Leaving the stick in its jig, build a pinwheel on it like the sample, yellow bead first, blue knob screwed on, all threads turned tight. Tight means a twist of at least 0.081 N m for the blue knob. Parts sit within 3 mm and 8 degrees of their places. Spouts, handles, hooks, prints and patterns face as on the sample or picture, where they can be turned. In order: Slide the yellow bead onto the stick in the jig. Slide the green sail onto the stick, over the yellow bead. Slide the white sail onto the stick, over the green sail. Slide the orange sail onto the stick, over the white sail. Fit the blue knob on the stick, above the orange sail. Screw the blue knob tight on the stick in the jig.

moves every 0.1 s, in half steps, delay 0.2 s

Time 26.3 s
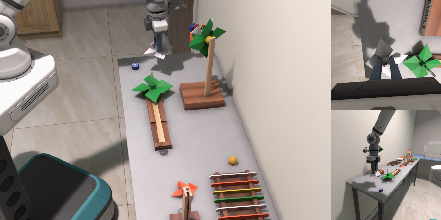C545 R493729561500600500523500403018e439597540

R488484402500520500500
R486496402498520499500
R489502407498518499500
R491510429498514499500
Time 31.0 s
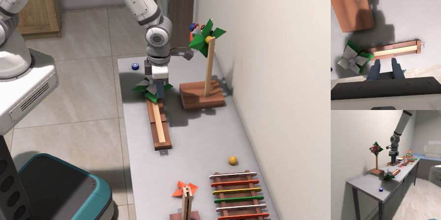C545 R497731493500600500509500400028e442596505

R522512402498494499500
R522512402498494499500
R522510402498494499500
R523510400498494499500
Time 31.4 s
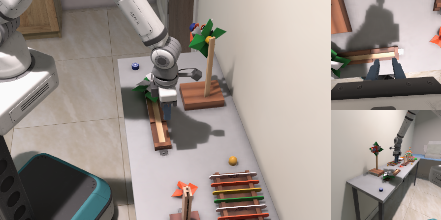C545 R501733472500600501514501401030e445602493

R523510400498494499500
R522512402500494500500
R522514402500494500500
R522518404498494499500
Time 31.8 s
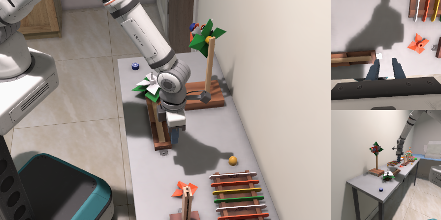C545 R506736450500600501518501402030e447610481

R521524406498494499500
R520530414498494499500
R515534440498494499500
R508534467
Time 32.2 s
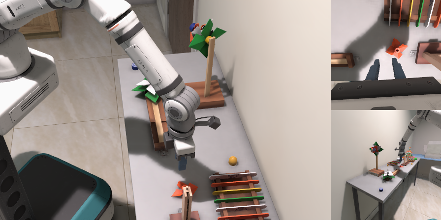C545 R510741433500600500522500402030e450621470

R503522486
R501508496500500500500
hold
hold
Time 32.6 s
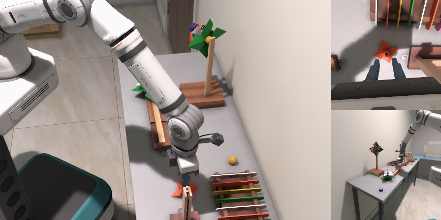C545 R511746428500600500524500403030e452626467

hold
hold
R504518499
R509536499
R509546499
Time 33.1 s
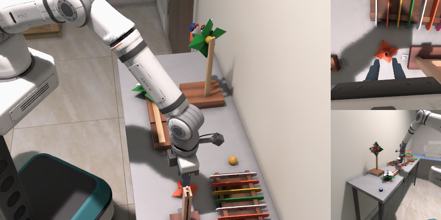C545 R512748428500600500524500403030e452627467

R506542500
R502534501
R500522500
R500512500
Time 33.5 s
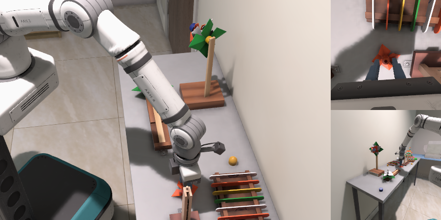C545 R513756428500600500524500403030e455634465

hold
hold
R500498500500500500485
hold
R500500500
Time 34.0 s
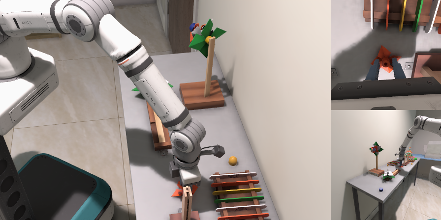C545 R513757428500600500524500403030e455635465

hold
hold
hold
R500478500500500500497
R499450502
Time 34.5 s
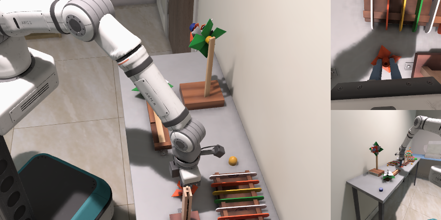C545 R513757428500600500524500403018e455635465

R497420508500502500500
R493406519500504500500
R491406537500506500500
R485416559500506500500
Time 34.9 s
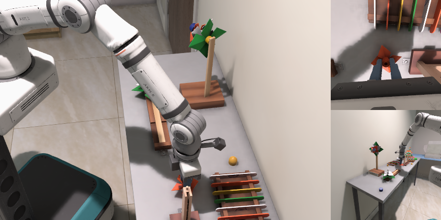C545 R512742430500600500522500403018e451624468

R481434576500506500500
R478454590500506500500
R475472599502506501500
R476484604502506501500
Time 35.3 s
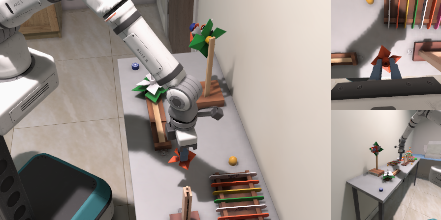C545 R509728442501600499518499402018e445608479

R476494604501506503500
R476498604501506503500
R476498604500506500500
R473498605500506500500
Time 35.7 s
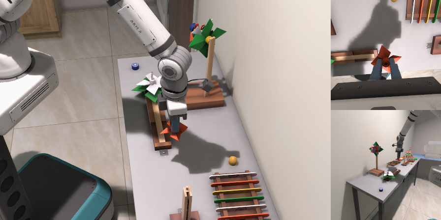C545 R503725467500600500513500401018e442600491

R473498605502506501500
R476498604502506501500
R476498604502506501500
R475498606502506501500
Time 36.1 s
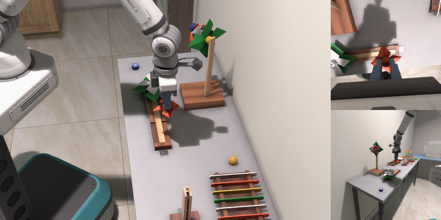C545 R499725487500600499509499400018e439594503

R475498606500506500500
R476500604500506500500
R474502603502506501500
R476506598502506501500
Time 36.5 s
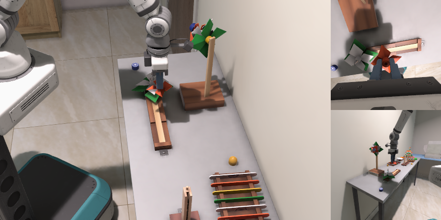C545 R493725513500600499504499400018e436591514

R481512576502504501500
R488516551
R494512523502502501500
hold
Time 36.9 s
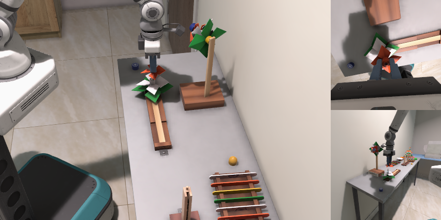C545 R489726528500600499501499400018e436591523

R500500500
hold
hold
R500502500
R500504500
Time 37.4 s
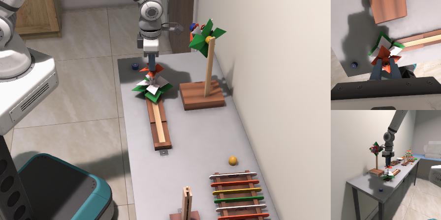C545 R488728530500600500500500400018e436592523

R500508500
R500510500
R501510498
R501510498
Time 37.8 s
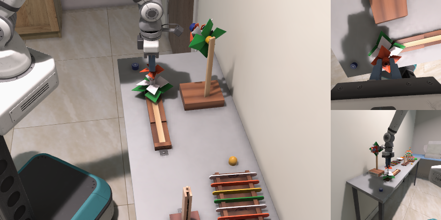C545 R488730530499600500500500400018e437592524

R500510500
R500510500
R500506500
R500502500
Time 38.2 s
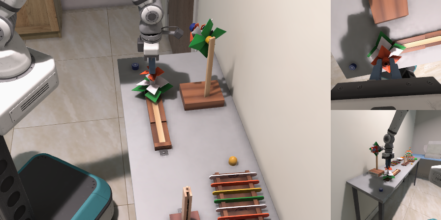C545 R488731530500600500500500400018e439594524

hold
hold
R500516500
R500532500
R500530500
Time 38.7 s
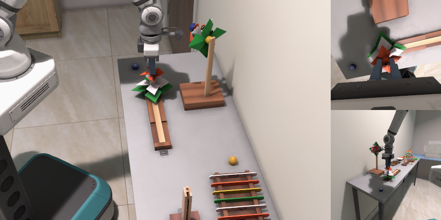C545 R488733530500600500500500400018e440595524

R500518500
R498508499
R500504500501500498509
hold
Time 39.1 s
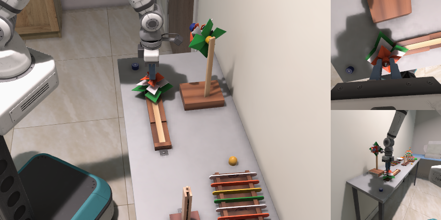C545 R488737530500600500500500400018e443597524

hold
hold
hold
hold
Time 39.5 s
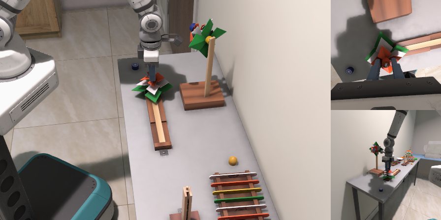C545 R488738530500600500500500400027e443597524

R500476500
R496456505500500500505
R483462534
R469482568499500502510
R464504589
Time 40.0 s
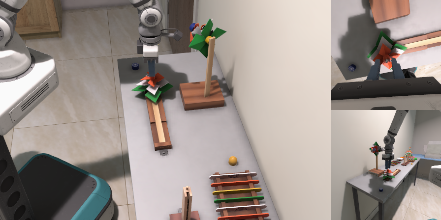C545 R486731535500600500500500400036e438593525

R461520592500500500506
R459530591
R460536590500500500503
R463542585
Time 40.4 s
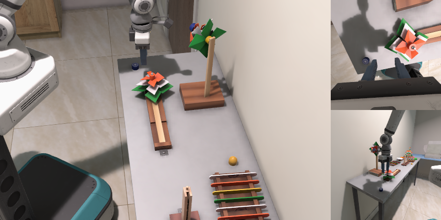C545 R478736555500600499500499400046e436594537

R467548575
R477548551
R488542528
R497524509
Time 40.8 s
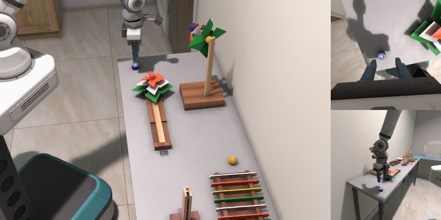C545 R472746568500600499500499400046e438601550

R499508502
hold
hold
R500516500
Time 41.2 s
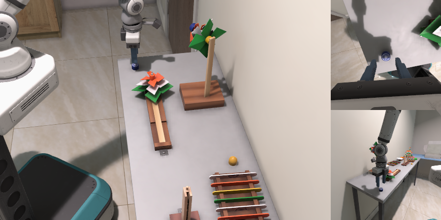C545 R471748569500600499500499400046e440603552

R500536500
R500544500
R500542500
R500532500
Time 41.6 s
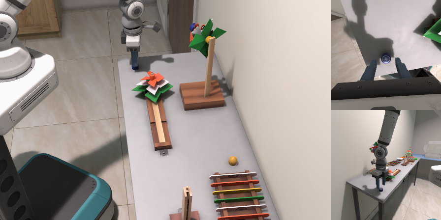C545 R471755569500600499500499400046e443607554

R500522500
R500510500
hold
hold
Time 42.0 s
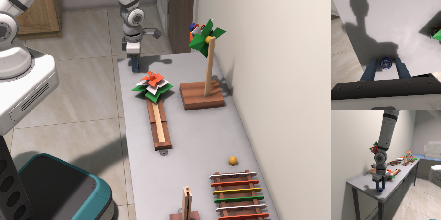C545 R471759569500600499500499400046e446611555

R501500498500500500477
hold
R500500500
hold
hold
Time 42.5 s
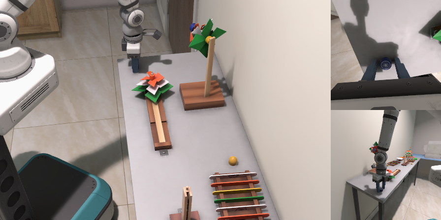C545 R471759569500600500500500400029e446612555

hold
hold
R500500500500500500496
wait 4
R500478500
R501452498
R500424494
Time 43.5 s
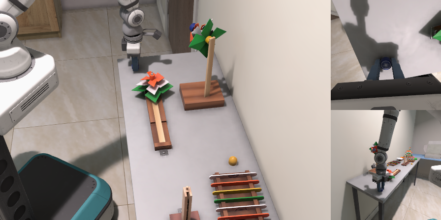C545 R471759569500600499500499400026e445610555

R502408488
R511406474
R519412460
R526428439
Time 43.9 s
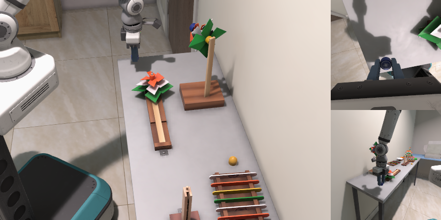C545 R473740566500600500500500400026e436597547

R532448422
R538470412500500500500
R544486407
R542496407
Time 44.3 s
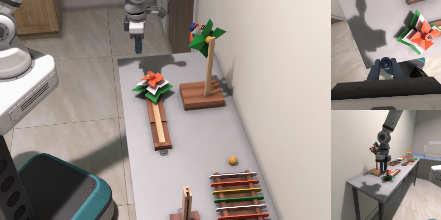C545 R478728553500600500500500400026e432590534

R540502412
R531510432
R520518456
R510514478
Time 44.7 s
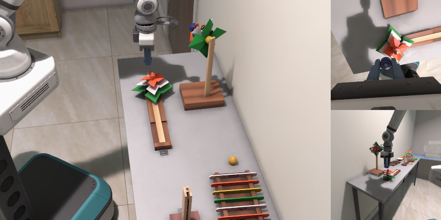C545 R487728533500600501500501400026e436592525

hold
hold
hold
R499502502
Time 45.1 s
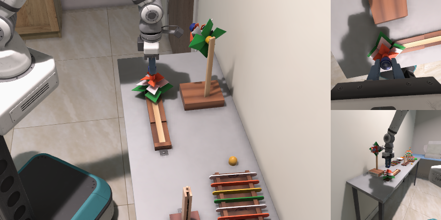C545 R488730530500600500500500400026e438593524

R499504502
R499506502
R500508500
R500510500
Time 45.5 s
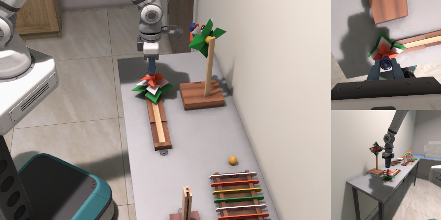C545 R488731530500600500500500400026e438593524

R500510500
R500506500
R500504500
hold
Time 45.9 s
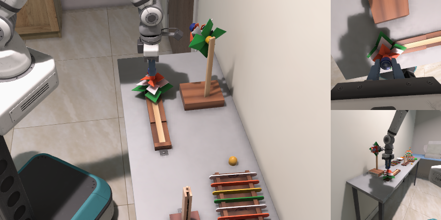C545 R488733530500600500500500400026e440594524

hold
R500500500
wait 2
R500500500500520500500
R500502500500558500500
R500504500502584501500
